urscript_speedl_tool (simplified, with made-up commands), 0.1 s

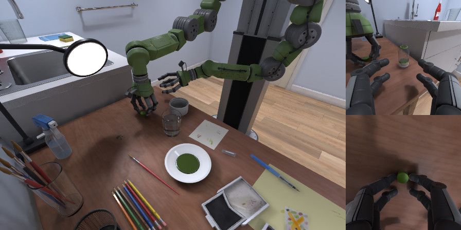R -131 442 601, 0 100 0, -86 0 51, 27, tips 19 -22 147, 18 20 146, -18 20 145, -18 -21 145. L -59 401 767, -95 25 -20, -20 1 98, 62, tips 18 39 146, 18 -39 146, -18 -39 146, -18 39 147. Camera 459, -1 62 79, 100 1 0

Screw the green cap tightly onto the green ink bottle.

right: speedl(in_tool([0.001, 0.006, 0.011, 0.00, 0.00, 0.00]), a=5)
right: rq_move(184)
right: set_thumb([0.000, 0.000, 0.000])
right: set_index([0.000, 0.000, 0.000])
right: set_middle([0.000, 0.000, 0.000])
right: set_ring([0.000, 0.000, 0.000])
left: speedl(in_tool([0.000, 0.000, 0.000, 0.00, 0.00, 0.00]), a=5)
left: rq_move(130)
left: set_thumb([0.000, 0.000, 0.000])
left: set_index([0.000, 0.000, 0.000])
left: set_middle([0.000, 0.000, 0.000])
left: set_ring([0.000, 0.000, 0.000])
